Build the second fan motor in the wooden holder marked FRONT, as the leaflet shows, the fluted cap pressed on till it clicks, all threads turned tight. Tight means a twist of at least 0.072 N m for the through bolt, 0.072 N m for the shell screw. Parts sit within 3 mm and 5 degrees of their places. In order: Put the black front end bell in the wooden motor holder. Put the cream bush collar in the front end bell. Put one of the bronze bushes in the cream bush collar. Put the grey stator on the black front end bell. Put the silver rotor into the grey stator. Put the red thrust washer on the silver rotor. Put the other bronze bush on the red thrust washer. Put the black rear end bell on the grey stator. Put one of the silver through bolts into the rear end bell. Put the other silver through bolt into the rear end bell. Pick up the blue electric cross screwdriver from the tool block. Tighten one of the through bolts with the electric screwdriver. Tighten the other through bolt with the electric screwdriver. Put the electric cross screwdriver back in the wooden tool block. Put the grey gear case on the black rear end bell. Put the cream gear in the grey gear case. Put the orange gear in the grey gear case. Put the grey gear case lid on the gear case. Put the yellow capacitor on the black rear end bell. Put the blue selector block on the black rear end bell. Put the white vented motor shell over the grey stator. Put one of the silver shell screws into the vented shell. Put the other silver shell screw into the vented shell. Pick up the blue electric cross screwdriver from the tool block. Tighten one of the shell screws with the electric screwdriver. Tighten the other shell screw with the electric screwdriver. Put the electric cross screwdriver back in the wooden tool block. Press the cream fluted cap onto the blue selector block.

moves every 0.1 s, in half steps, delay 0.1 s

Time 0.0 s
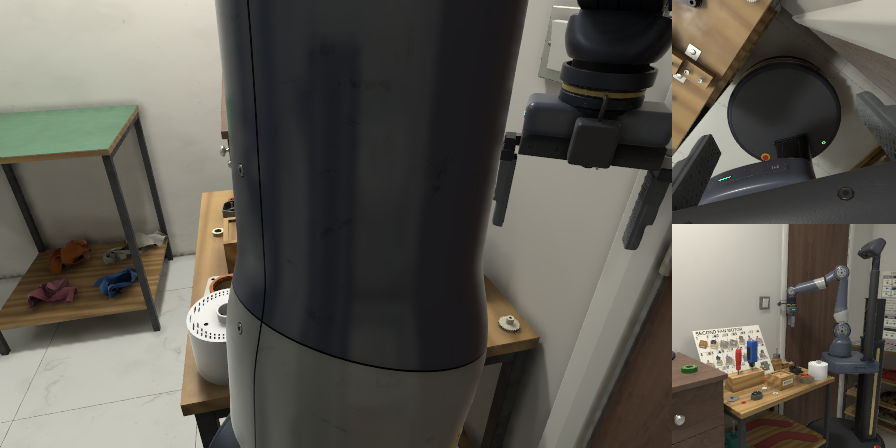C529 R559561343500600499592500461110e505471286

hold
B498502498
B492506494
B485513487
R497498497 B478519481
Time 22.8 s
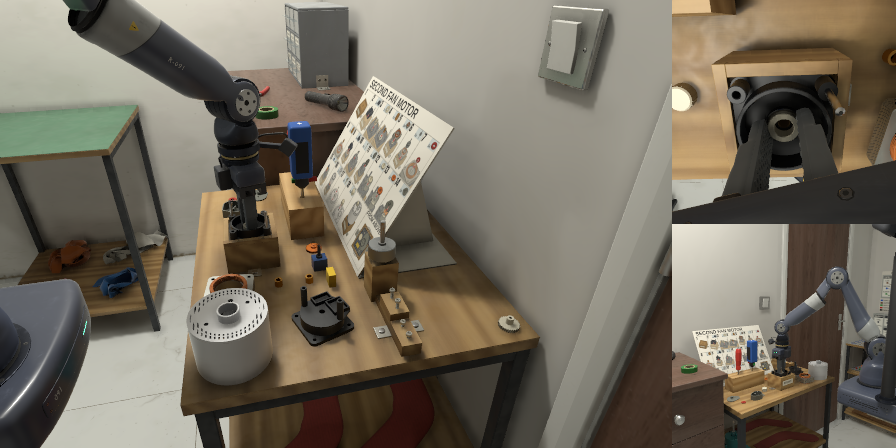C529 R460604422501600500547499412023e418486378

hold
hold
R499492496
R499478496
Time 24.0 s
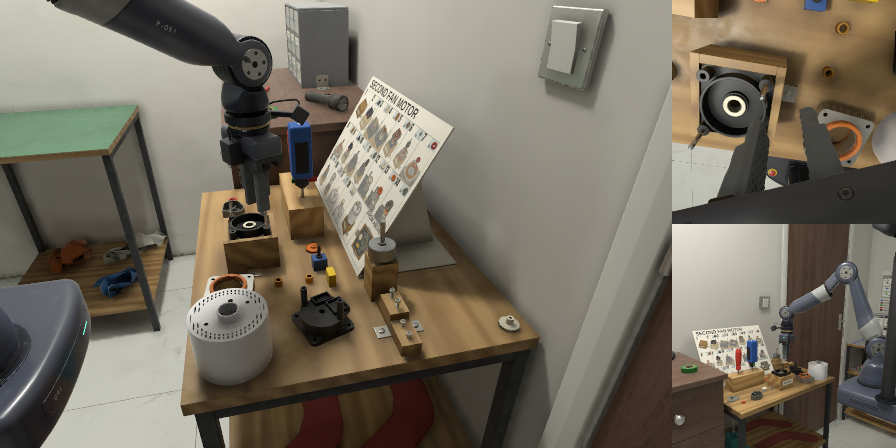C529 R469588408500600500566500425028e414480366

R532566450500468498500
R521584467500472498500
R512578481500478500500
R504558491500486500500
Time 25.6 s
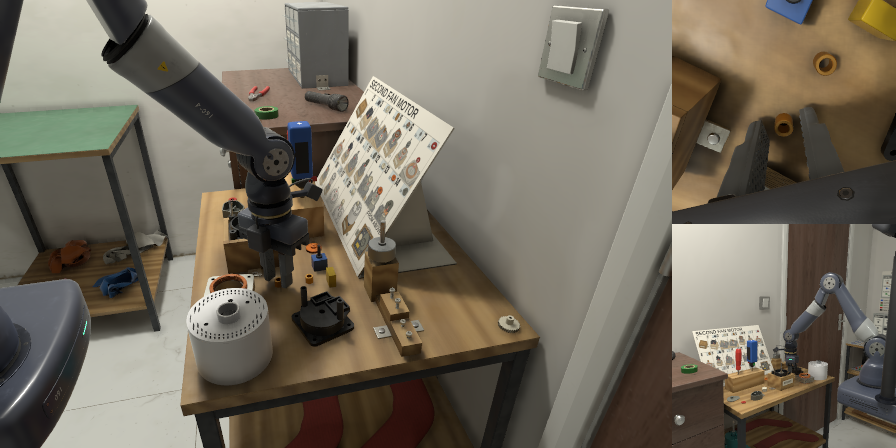C529 R475619399500600500584500446028e432492372

hold
R498498498500500500472
hold
hold
R500500498
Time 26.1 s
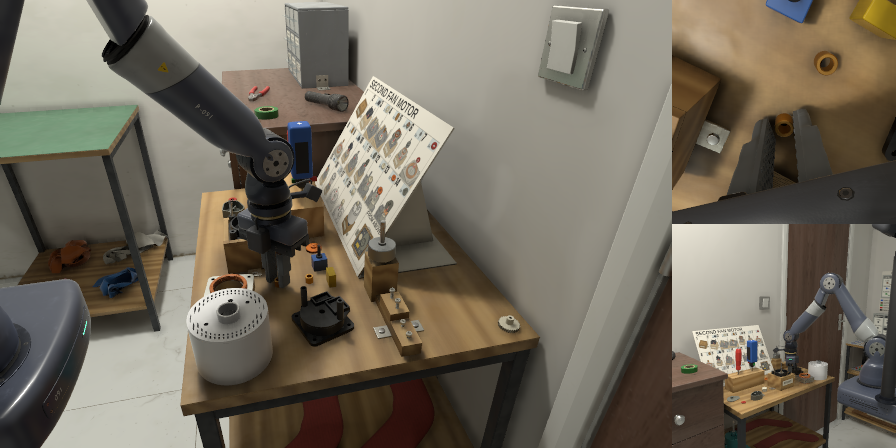C529 R475619399500600500584500446014e432492372

R500496498
R500484498
R500466498500502500500
R497436503500506500500
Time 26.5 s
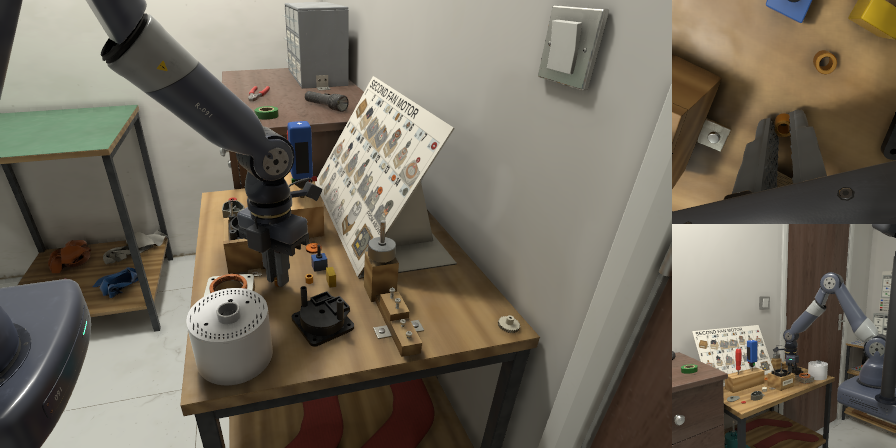C529 R475618398500600500584500446013e431491371

R494408508500510500500
R486396518500512500500
R478400530500514502500
R467418546500516502500
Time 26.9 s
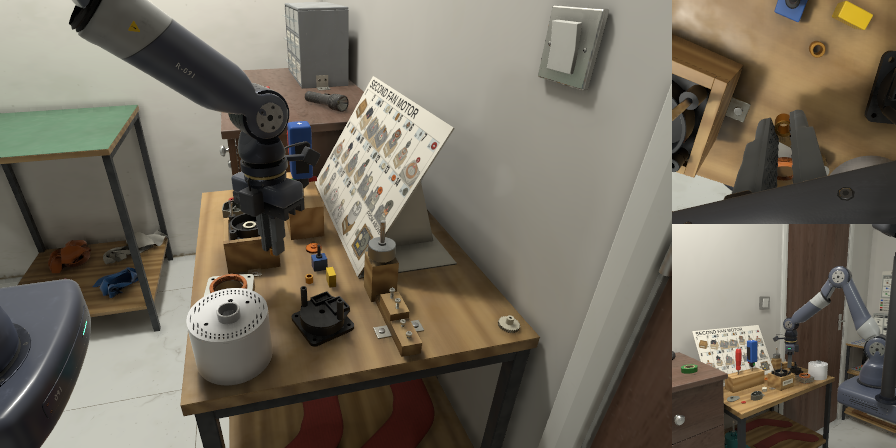C529 R474600401501600500580499441013e422484367

R459448556500514502500
R457478563500514500500
R456502567500512500500
R463528555500510502500
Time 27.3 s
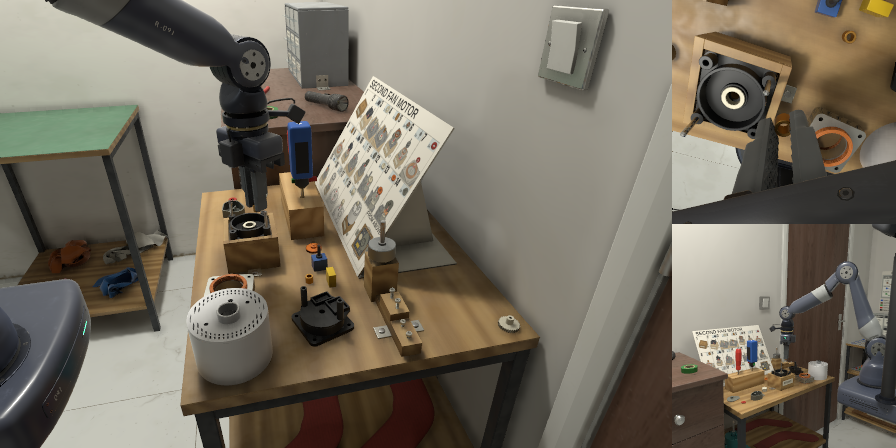C529 R466588412500600499573499432013e414480367

R475546536500508502500
R487548517502506500500
R495540505502504500500
R498524498
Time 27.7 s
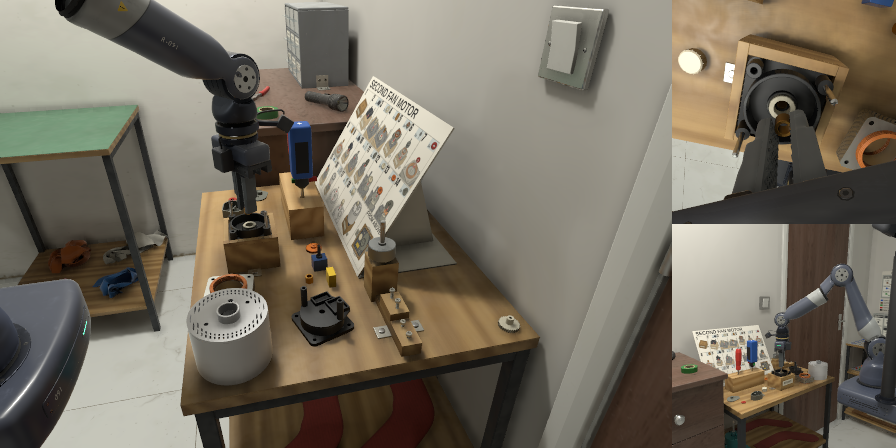C529 R460596422500600499569499427013e415484374

hold
hold
hold
R500500498497500495500
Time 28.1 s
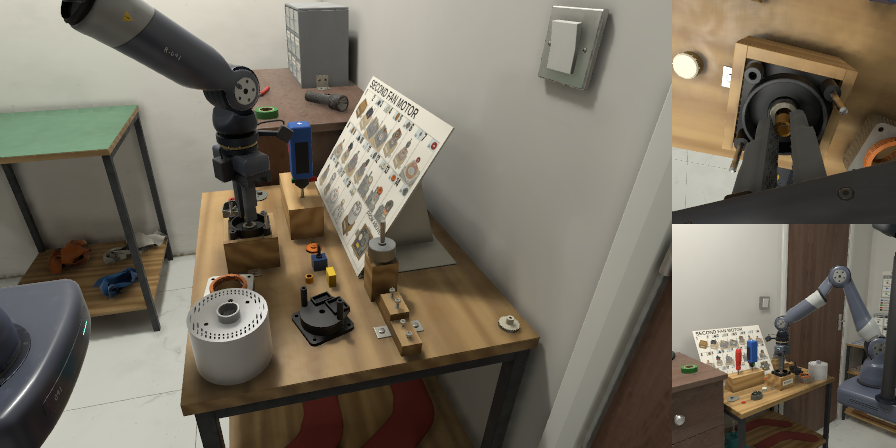C529 R460599422500600500568500427013e416485376

R500504498489500488500
R500506498487500487500
R500506498492500492500
R500504498
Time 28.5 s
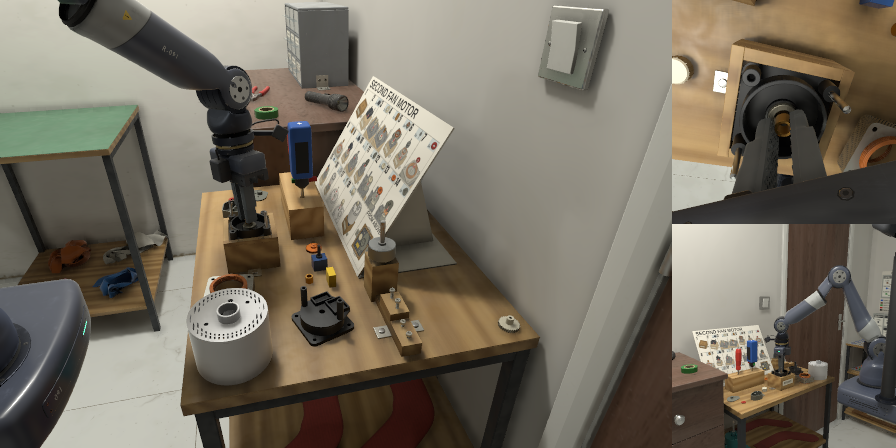C529 R460600422507599493568490427013e415485378

R499502496
hold
R500500498
R498500500
hold
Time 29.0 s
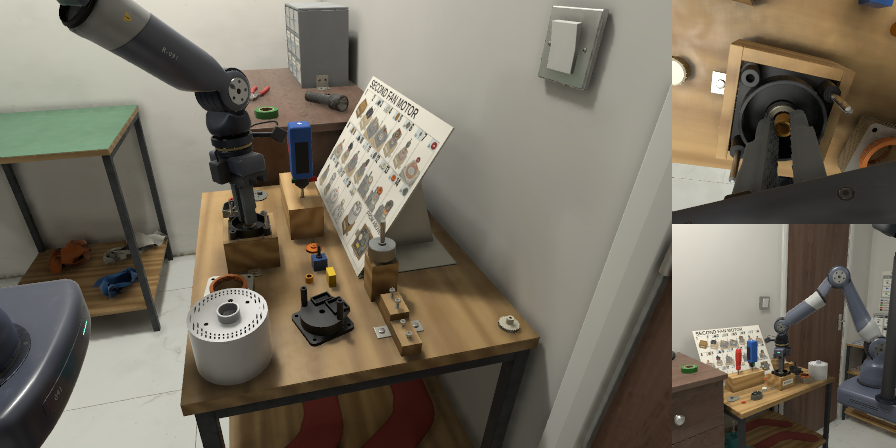C529 R460601422507599492568489427013e415485378

R498500500
R500500498502500502500
R502500498505500503500
R501500496507500505500
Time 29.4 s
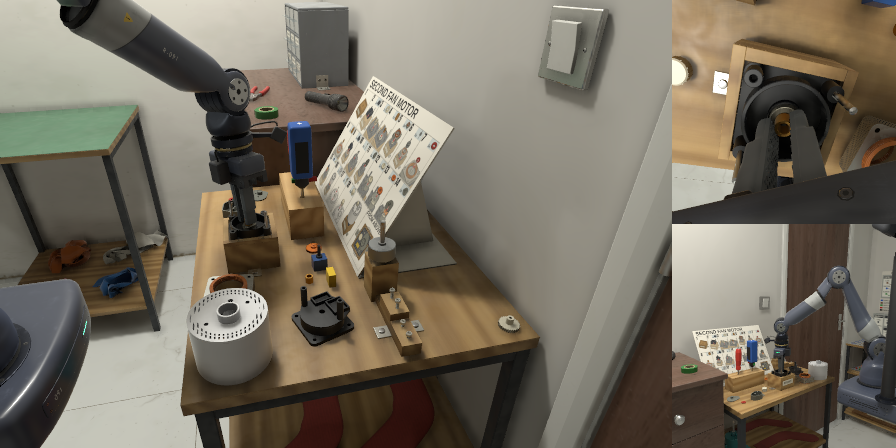C529 R460601422507599493568490427013e415486378

R501502496508500506500
R500504498508500508500
R500504498508500508500
hold
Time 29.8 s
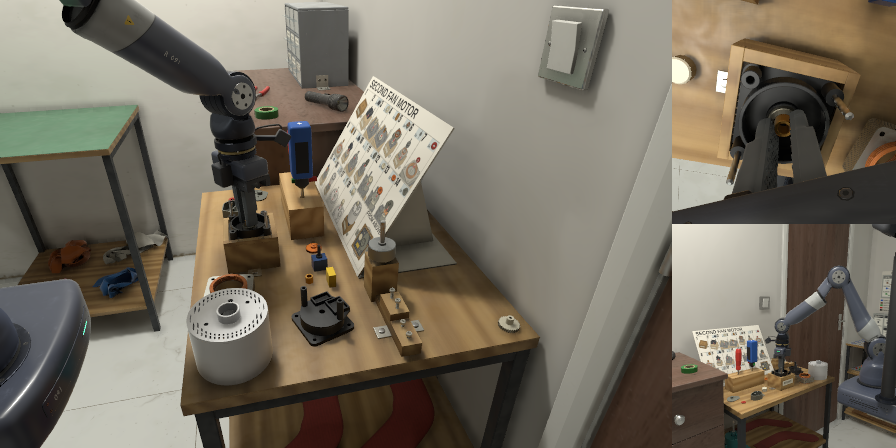C529 R460602422502600498568497427013e417485377

hold
hold
R500500498500500500510
R500500498500500500505
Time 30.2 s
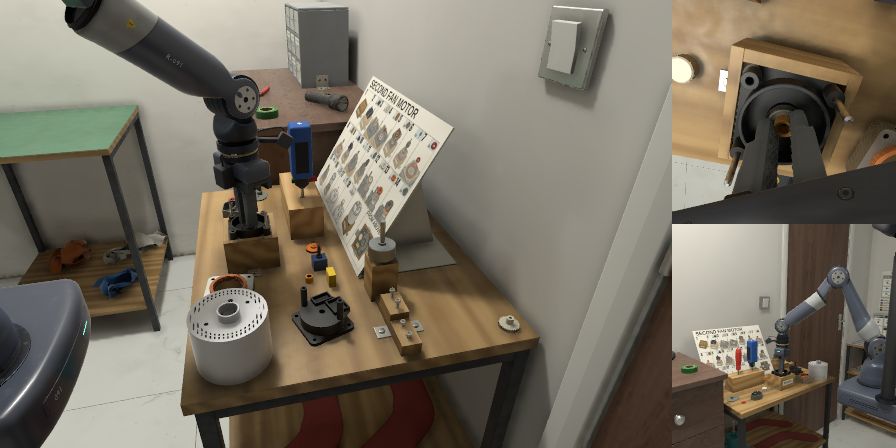C529 R460602422500600500568500427013e417486377

hold
hold
R500492498
R500482498
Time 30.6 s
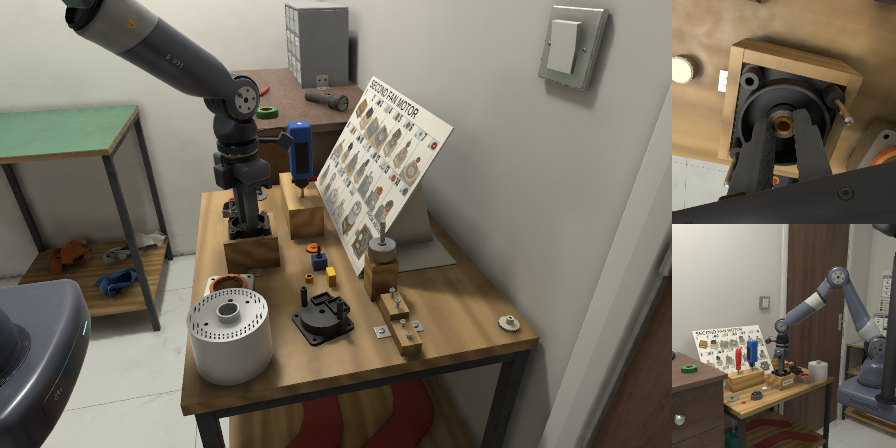C529 R460603422500600500568500427018e417486377

R498474492500496500500
R498474480500488500500
R497480460500474500500
R493490434500456500500
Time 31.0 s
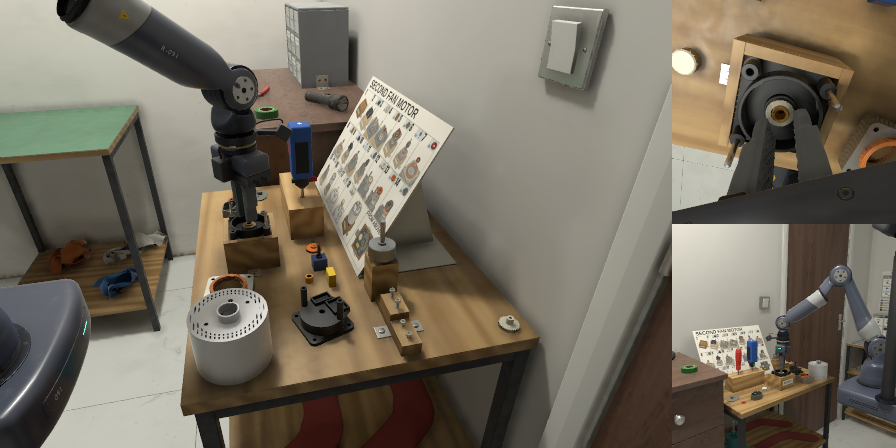C529 R460598420500600500571500430018e415483374

R493500413500438500500
R493508405500424498500
R491514406500422498500
R492518410498430500500
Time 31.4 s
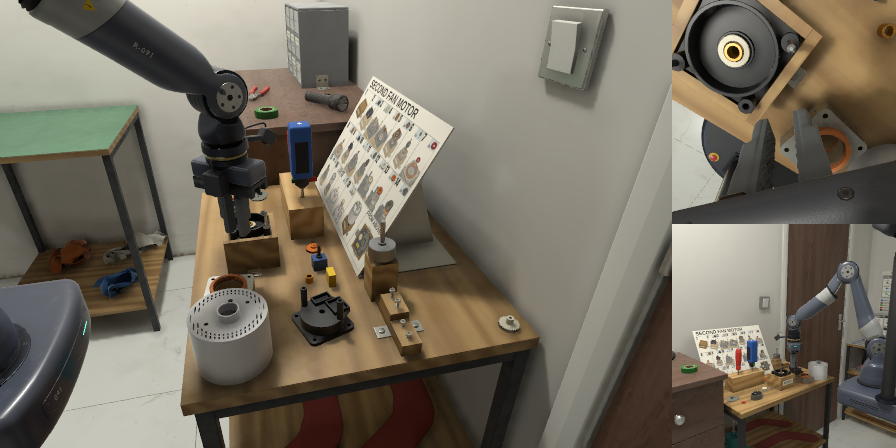C529 R458598403500600501594500467018e412479365

R493520424498444500500
R495520450500464498500
R498516472500482498500
hold
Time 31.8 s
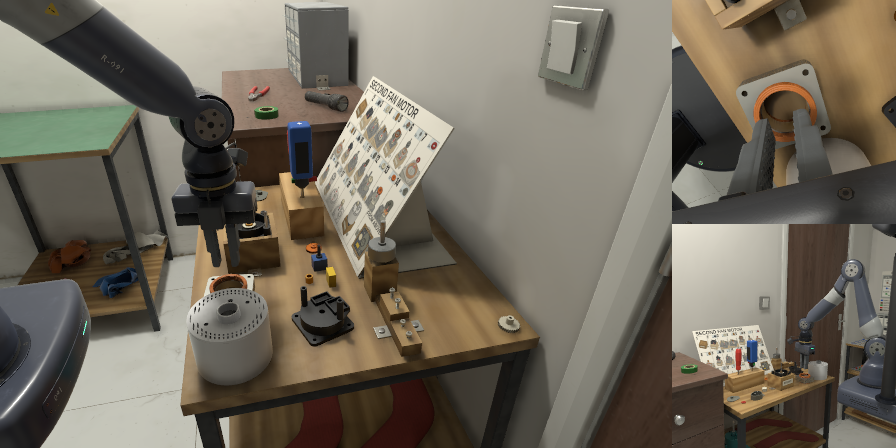C529 R457602388500600501600500508018e412477359

hold
hold
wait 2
R500500498
hold
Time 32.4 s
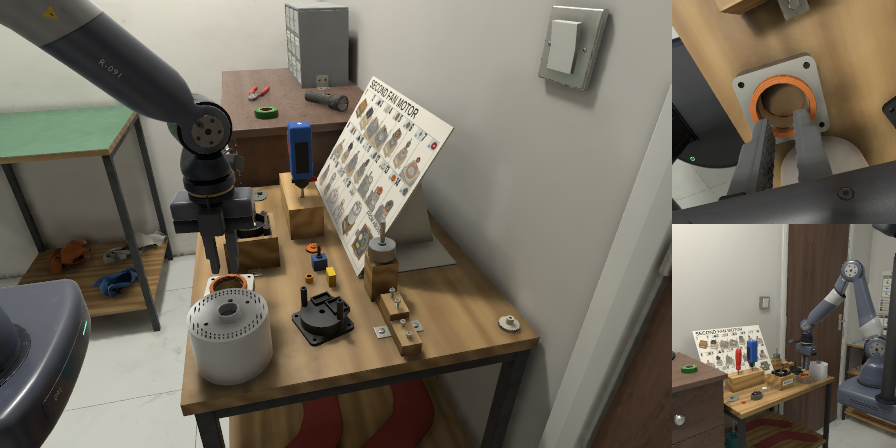C529 R457603386500600500599500510018e412478359

R500500500
R500500500
hold
R500500498500500500540
R500502498500500500540
R500504498500500500540
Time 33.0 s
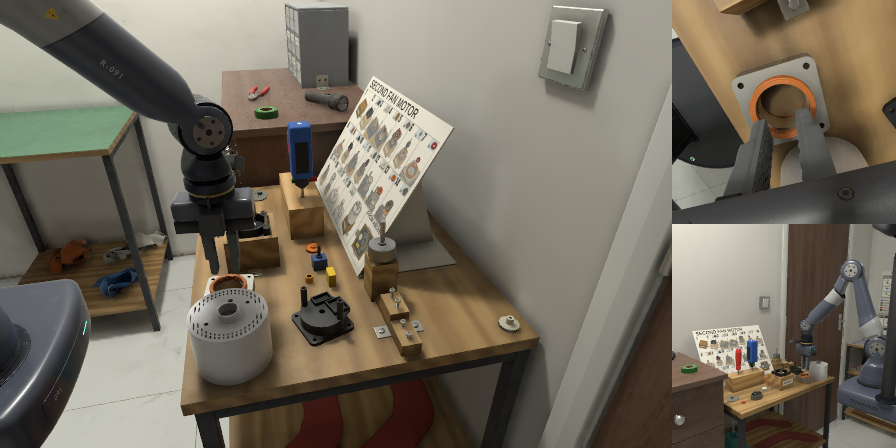C529 R457604387500600500599500510026e413478359

R500508498500500500540
R500512498500500500540
R498518500500500500540
R498520498
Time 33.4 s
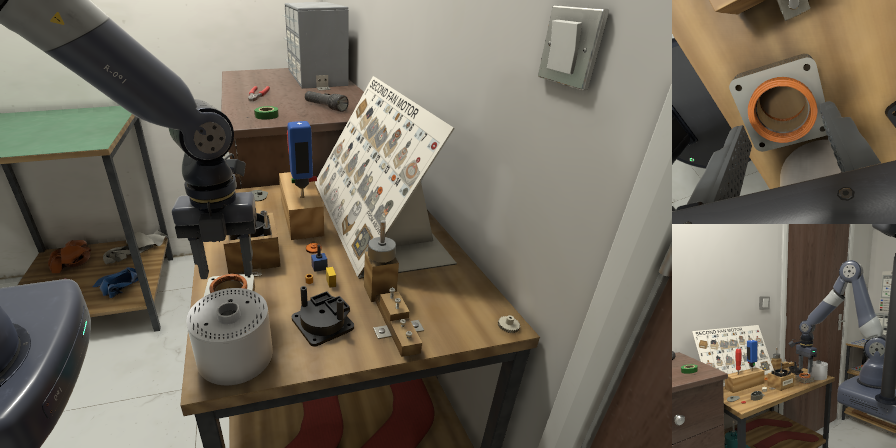C529 R457606387500600500599500510058e414478360

R500522498
R500522498
R500524500
R500522500
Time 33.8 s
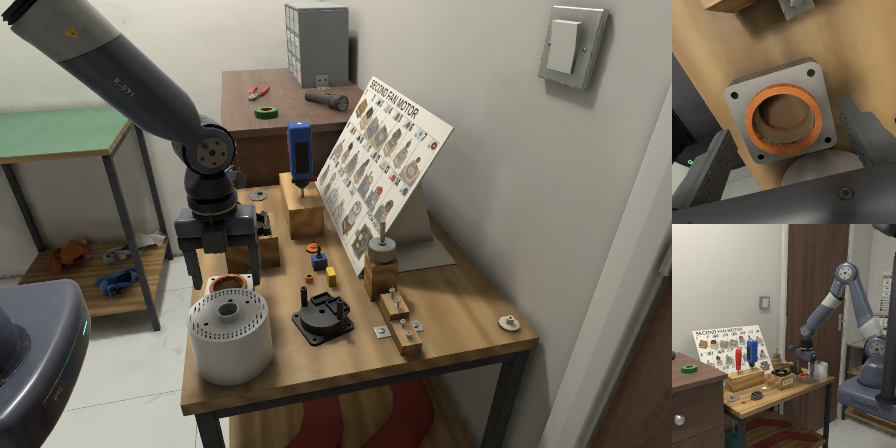C529 R457611387500600500599500510086e417480362

R500520498
R500518498
R500516498
R500512500
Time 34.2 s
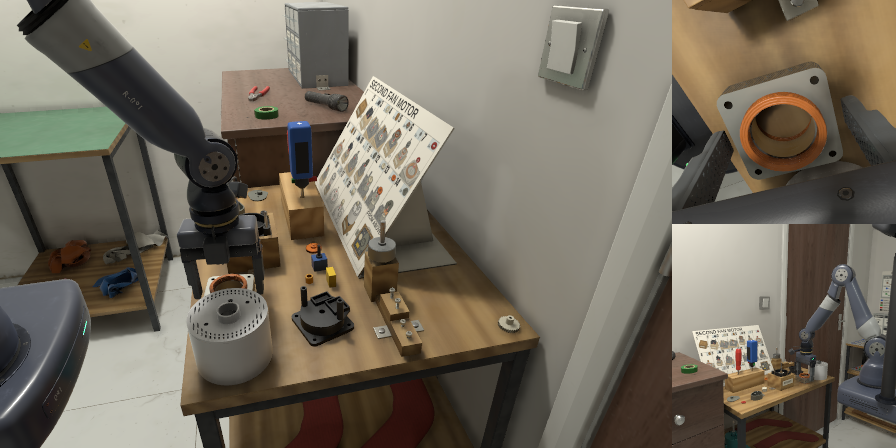C529 R457615387500600500599500510088e421483364

R500508498
R500506498
R500504498
hold
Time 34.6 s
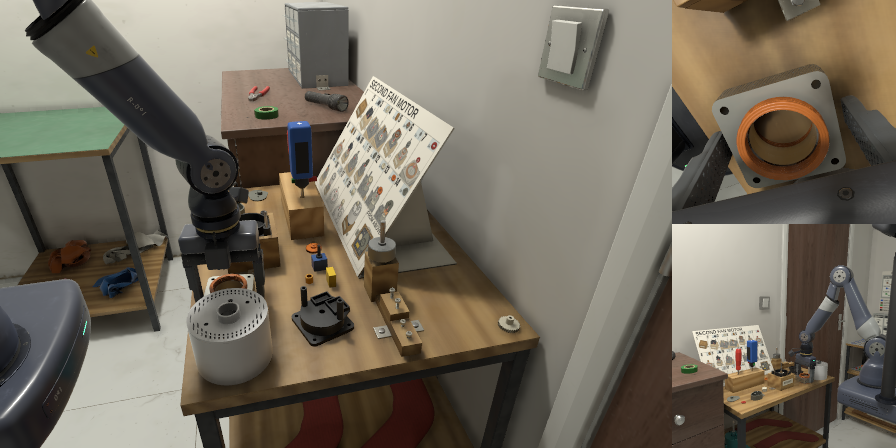C529 R457617387500600500599500510088e423484366

hold
R500498500500500500476
hold
hold
hold
